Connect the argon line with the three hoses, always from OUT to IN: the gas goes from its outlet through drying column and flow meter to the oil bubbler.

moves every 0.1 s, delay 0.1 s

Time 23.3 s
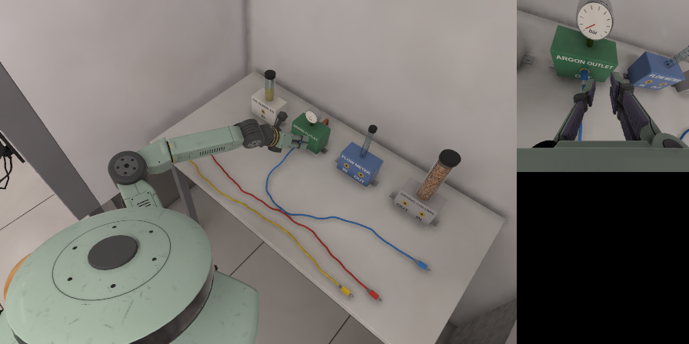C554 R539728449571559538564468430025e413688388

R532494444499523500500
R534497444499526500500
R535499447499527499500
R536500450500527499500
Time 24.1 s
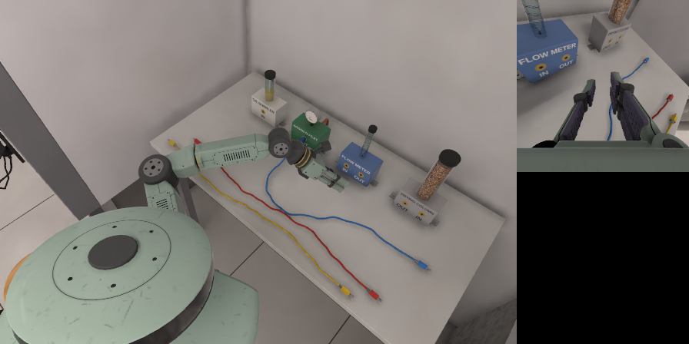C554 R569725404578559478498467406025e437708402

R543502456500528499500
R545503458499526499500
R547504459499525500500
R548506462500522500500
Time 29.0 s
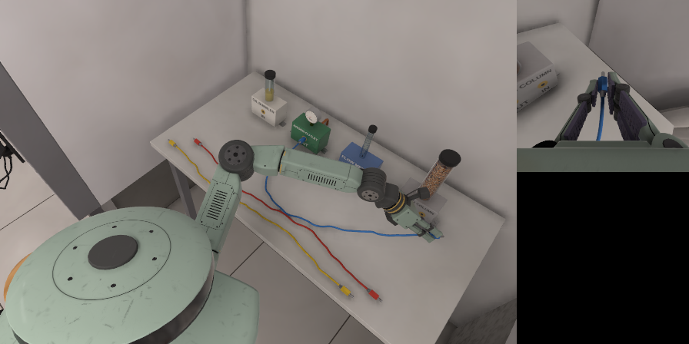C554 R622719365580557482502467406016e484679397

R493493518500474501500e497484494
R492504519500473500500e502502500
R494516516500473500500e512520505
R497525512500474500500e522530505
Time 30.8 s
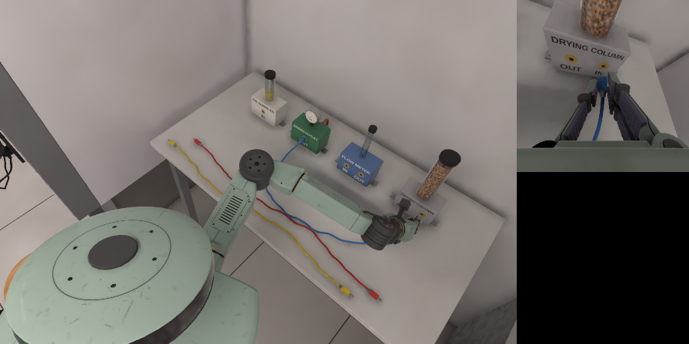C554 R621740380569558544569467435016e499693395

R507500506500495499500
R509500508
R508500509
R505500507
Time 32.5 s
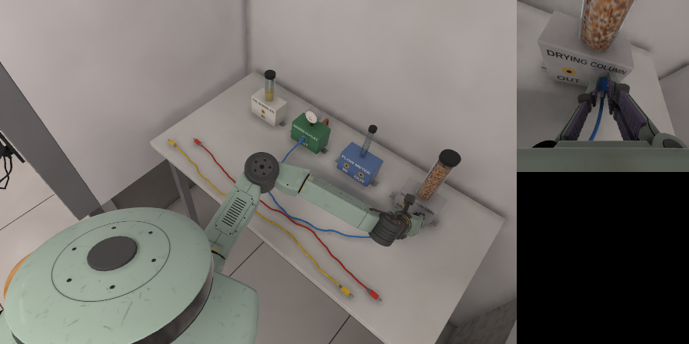C554 R626740386568556547571466438015e503694394

R500501500
R499501499500500501500
R499501499
hold
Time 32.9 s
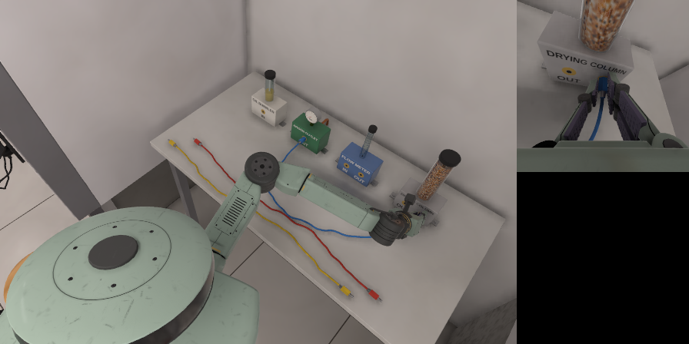C554 R626740386568557547571466438015e503694394

hold
R499501500499500500510
R499499500500499500509
R494492498
R487486493500502500500
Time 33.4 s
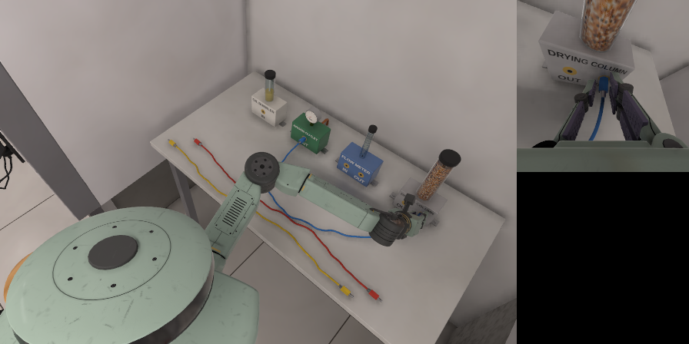C554 R625739385567557547572466439024e502693394

R479483488500509500500
R475483484500516501500
R474485481500523501500e456487513
R475490479500526501500e453490512
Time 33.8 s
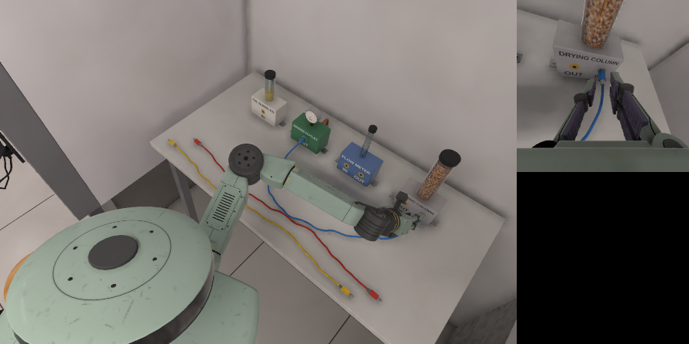C554 R615732378576557532557467424024e488688398

R476494479500528501500e455492509
R478496479499529501500
R479497480499529501500
R479498480500528501500
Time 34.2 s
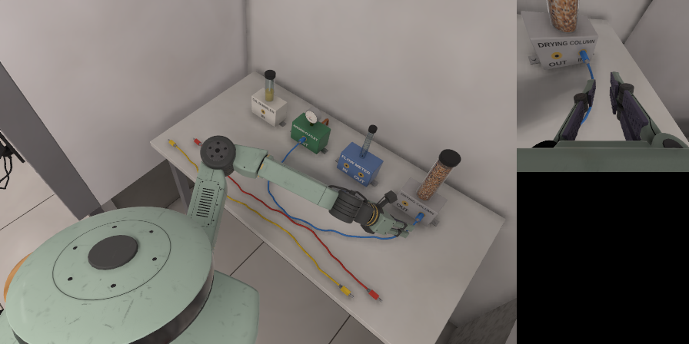C554 R605730369581559499522468408024e471684401

R480499481500528501500
R481500481500527501500
R481501480499528501500
R480503479499528501500
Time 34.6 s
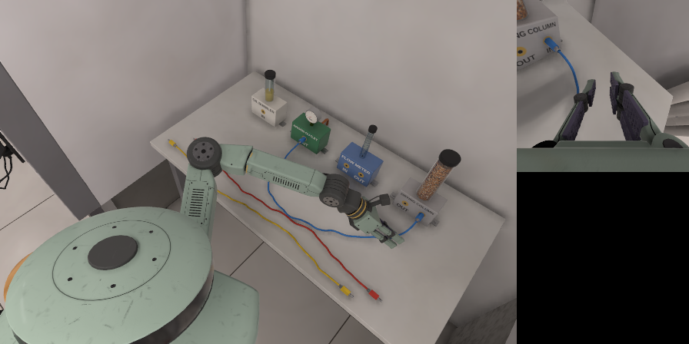C554 R596730361573560467484469406024e464695404

R478504477499529501500
R478506476500528501500
R478509475500527500500
R478512475499525500500
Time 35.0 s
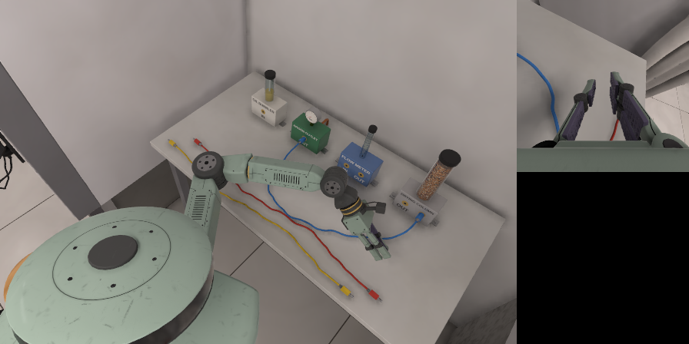C554 R586732351553561441448469421024e466712405

R479516476499520501500
R483519478500513501500
R489519483500507501500
R494516489
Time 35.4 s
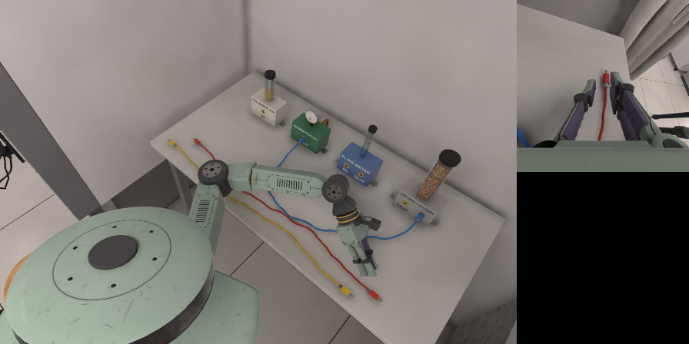C554 R578740342539561431433468433024e468719405

R498509496
hold
hold
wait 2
R508507488
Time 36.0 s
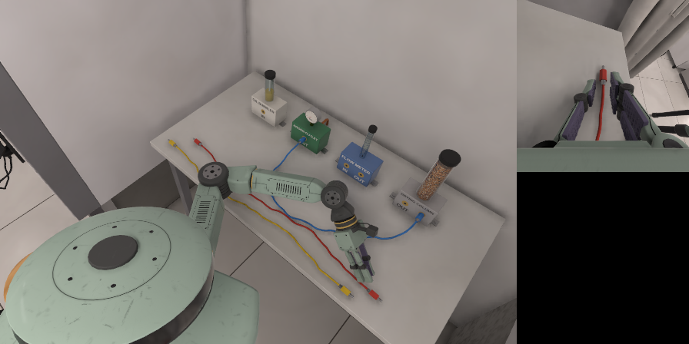C554 R578742341539561431433467434024e468720405

R515513479
R511515481
R504513490
R500509495
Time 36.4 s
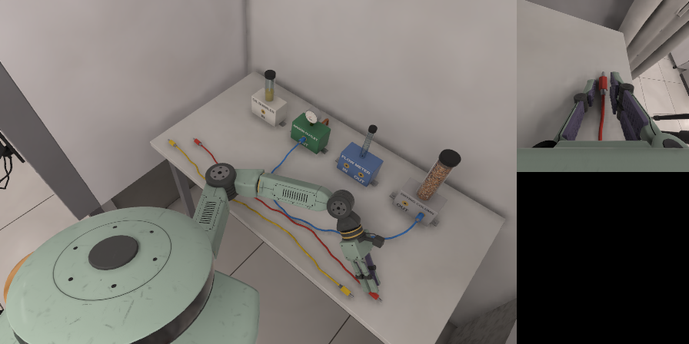C554 R582747334539561431433467434024e473722404

R500506497
hold
R500501500
R500501500501500500476
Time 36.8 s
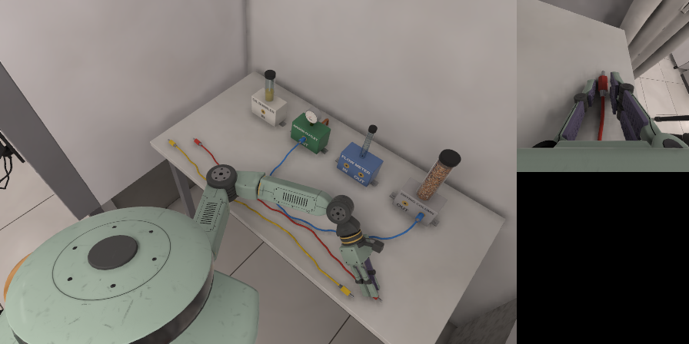C554 R582749333539561431433467434024e473722404

hold
hold
hold
hold
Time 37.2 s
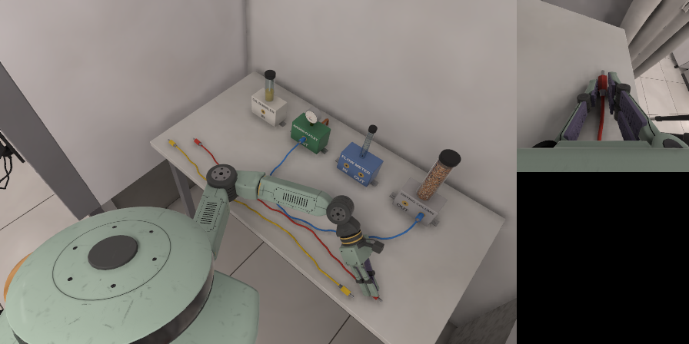C554 R582749333539561431433468434016e473722404

hold
hold
hold
R502492502
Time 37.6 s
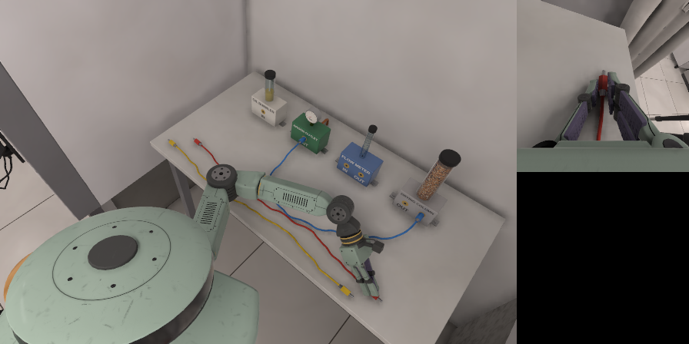C554 R582749333539561431433468434015e473722404

R504483504500499500500
R509477511500492500500
R515475519500485500500
R519478525499479500500
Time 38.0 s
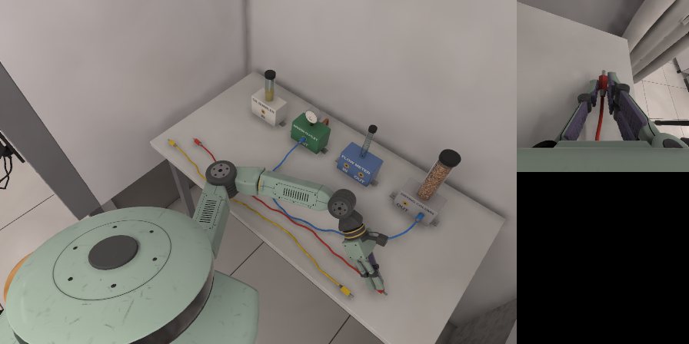C554 R586741338546561436441468426015e473715405

R521484527500475500500
R519490526500473500500
R518492527500472500500
R517493526500472500500e495446492
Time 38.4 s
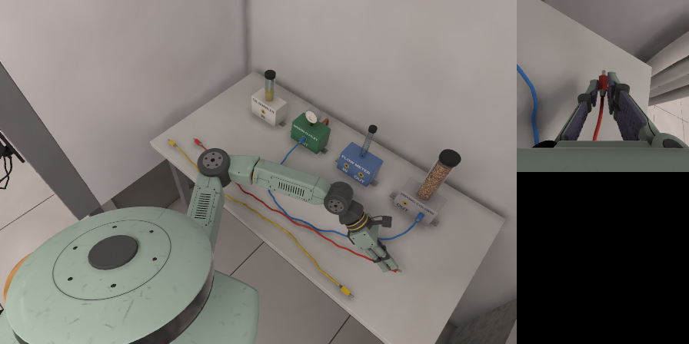C554 R595735350567561459474467409015e468699404

R515495525501472500500e501446488
R514496525501472500500e505463490
R513496526500472500500e511481493
R511496527500473500500
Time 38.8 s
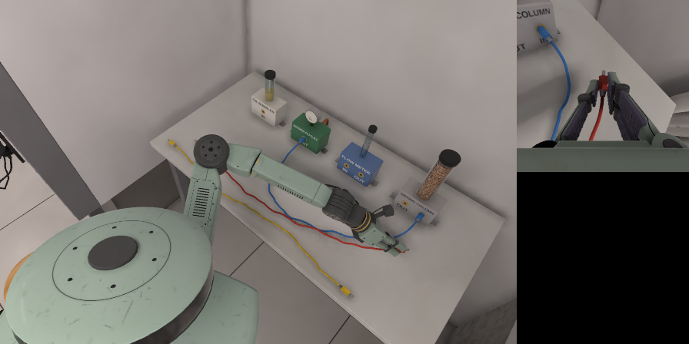C554 R601733360578562489513467406015e470683401

R510496529501472500500
R506496532501472500500e516502498
R502499533501472500500e515514502
R500506534500473500500e518515501
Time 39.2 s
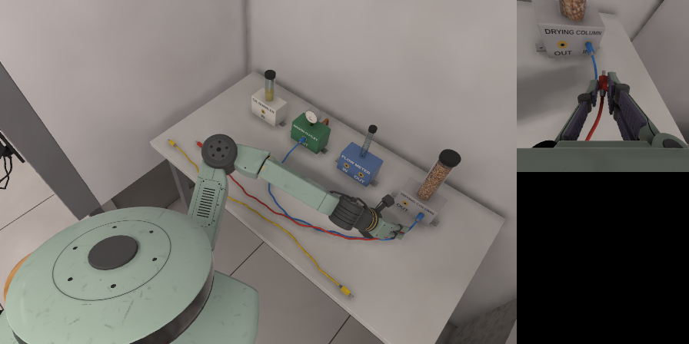C554 R604732374575562521549468419015e477684400

R502514532500476500500
R508518529501483500500
R514519526501490500500
R515513520
